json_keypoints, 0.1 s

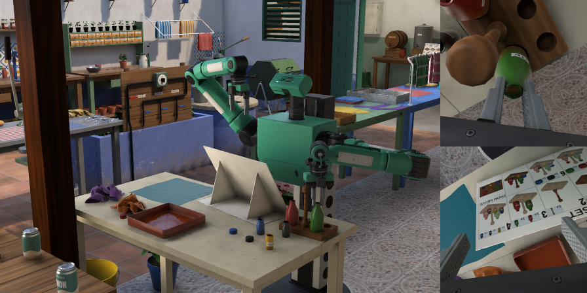R 304 -133 441, -4 0 -100, 30 96 -1, 110. L 399 360 143, -1 0 -100, -75 66 0, 21. Base. Camera 2202 1525 887, -71 -66 -24, -68 73 -1
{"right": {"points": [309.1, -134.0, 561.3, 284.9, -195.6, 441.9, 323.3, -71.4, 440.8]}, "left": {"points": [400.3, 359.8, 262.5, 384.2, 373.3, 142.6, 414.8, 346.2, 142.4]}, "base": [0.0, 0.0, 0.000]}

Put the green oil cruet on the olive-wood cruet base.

{"right": {"points": [309.0, -134.3, 561.3, 284.8, -195.6, 441.8, 323.1, -71.4, 441.0]}, "left": {"points": [400.5, 359.8, 258.5, 392.0, 366.5, 138.6, 407.3, 353.0, 138.5]}}
